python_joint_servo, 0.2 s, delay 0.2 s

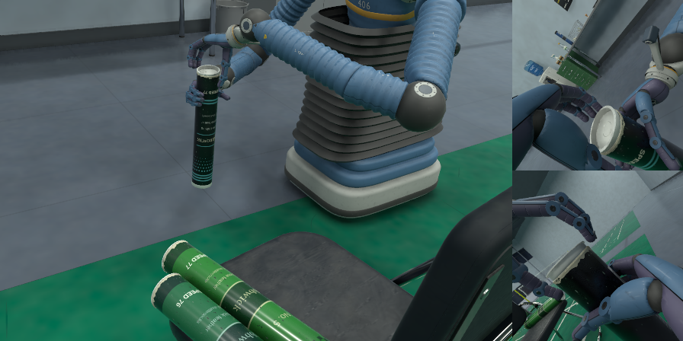R joints 36 35 -38 116 16 -8 106, 691 -11 498, 17 98 1, 98 -17 4, 64, tips 10 4 144, 22 84 142, 7 82 142, -11 87 137. L joints 85 40 -68 119 62 -48 -1, 703 -27 564, 23 -23 -95, -26 92 -29, 91, tips 15 12 142, 23 -95 143, 6 -95 142, -10 -96 138. Torso joints 52. Camera 1385 1251 1080, -49 -71 -50, -84 53 7
right.servo_j([0.627, 0.613, -0.662, 2.025, 0.282, -0.142, 1.858])
right.gripper.move(0.064)
right.move_thumb(0.010, 0.004, 0.144)
right.move_index(0.022, 0.084, 0.142)
right.move_middle(0.007, 0.082, 0.142)
right.move_ring(-0.011, 0.087, 0.137)
left.servo_j([1.481, 0.700, -1.183, 2.085, 1.081, -0.843, -0.018])
left.gripper.move(0.091)
left.move_thumb(0.015, 0.012, 0.142)
left.move_index(0.023, -0.095, 0.143)
left.move_middle(0.006, -0.095, 0.142)
left.move_ring(-0.010, -0.096, 0.138)
torso.move(0.052)

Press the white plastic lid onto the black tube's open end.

right.gripper.move(0.049)
right.move_thumb(0.012, 0.024, 0.146)
right.move_index(0.022, 0.067, 0.140)
right.move_middle(0.007, 0.075, 0.140)
right.move_ring(-0.011, 0.083, 0.136)
left.servo_j([1.490, 0.696, -1.179, 2.086, 1.086, -0.862, -0.001])
left.gripper.move(0.092)
left.move_thumb(0.015, 0.011, 0.142)
left.move_index(0.023, -0.094, 0.142)
left.move_middle(0.006, -0.094, 0.142)
